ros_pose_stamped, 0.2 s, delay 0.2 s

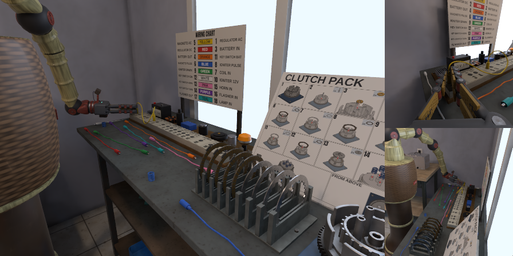R 598 384 62, 87 -48 -9, -48 -87 -1, 11. Camera 104 -704 330, 59 74 -31, 77 -63 -3
pose: {position: {x: 0.5983, y: 0.3841, z: 0.0622}, orientation: {x: 0.715, y: -0.189, z: 0.653, w: 0.164}}
gripper: {position: 0.0114}

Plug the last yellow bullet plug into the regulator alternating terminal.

pose: {position: {x: 0.5981, y: 0.3829, z: 0.0547}, orientation: {x: 0.723, y: -0.188, z: 0.645, w: 0.162}}
gripper: {position: 0.0000}
